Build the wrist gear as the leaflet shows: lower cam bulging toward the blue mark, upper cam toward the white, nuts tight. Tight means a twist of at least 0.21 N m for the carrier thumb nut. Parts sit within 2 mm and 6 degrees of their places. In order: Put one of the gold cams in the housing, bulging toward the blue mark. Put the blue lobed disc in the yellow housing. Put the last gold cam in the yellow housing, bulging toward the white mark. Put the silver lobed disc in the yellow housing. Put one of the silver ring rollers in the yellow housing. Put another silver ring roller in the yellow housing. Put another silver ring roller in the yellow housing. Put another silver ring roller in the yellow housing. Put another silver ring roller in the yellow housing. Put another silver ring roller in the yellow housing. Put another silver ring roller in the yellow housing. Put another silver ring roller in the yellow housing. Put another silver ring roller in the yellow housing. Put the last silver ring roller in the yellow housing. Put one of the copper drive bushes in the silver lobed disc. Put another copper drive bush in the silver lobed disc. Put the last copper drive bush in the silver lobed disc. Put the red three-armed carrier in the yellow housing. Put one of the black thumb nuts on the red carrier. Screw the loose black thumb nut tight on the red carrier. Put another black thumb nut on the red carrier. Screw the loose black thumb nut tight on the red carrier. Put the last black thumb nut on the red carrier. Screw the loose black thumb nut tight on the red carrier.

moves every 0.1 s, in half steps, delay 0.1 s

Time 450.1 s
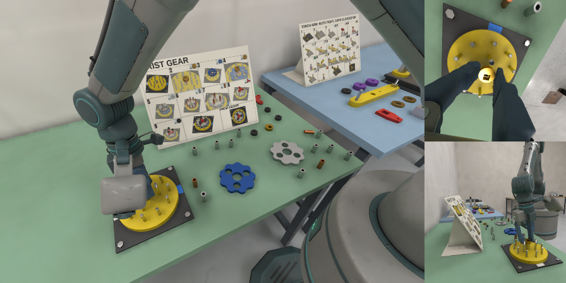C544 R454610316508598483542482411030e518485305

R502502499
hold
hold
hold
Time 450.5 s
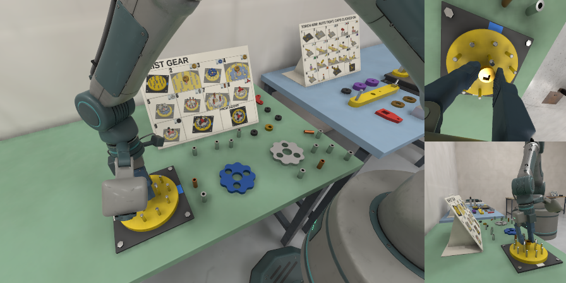C544 R454611316508598483542482411030e517485305

R504504501
R504512499
R502516499
R502516499
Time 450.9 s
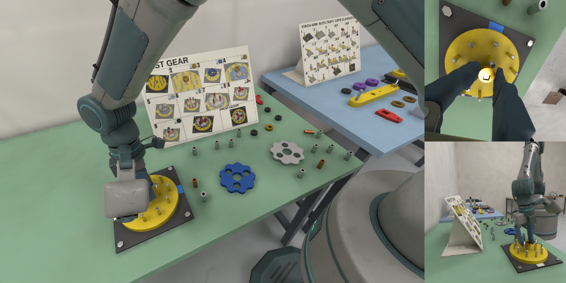C544 R454613316508598483542482411030e517486305

R503514501
R504514501
R504510499
R502506499
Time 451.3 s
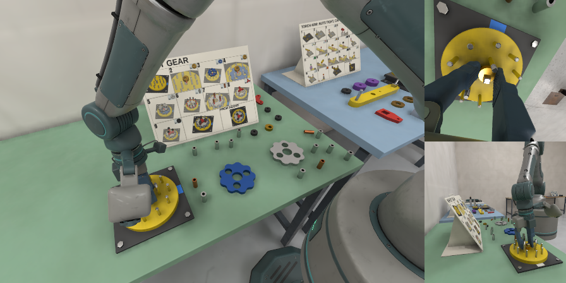C544 R454617316508598483542482411030e515488306

hold
hold
R504498501500500500515
R504498501500500500509
hold
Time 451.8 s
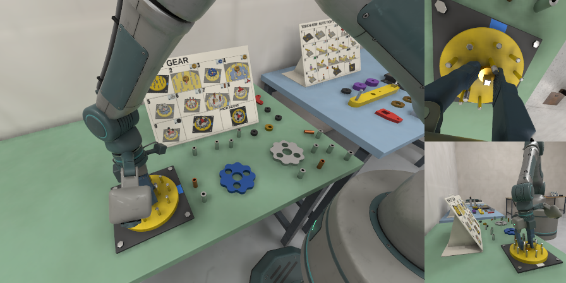C544 R454618316508598483542482411030e515489306

hold
R501498502
R502496499
R503490497
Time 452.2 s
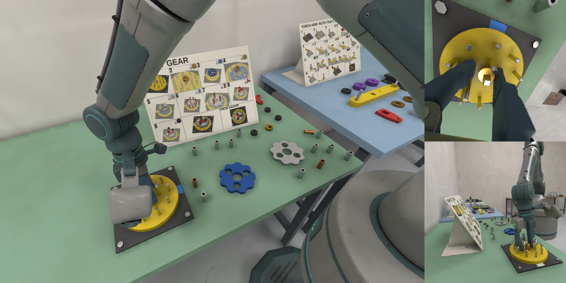C544 R454618316508598483542482411039e515489306

R503474497
R504454499
R504432499
R509422503500504500500
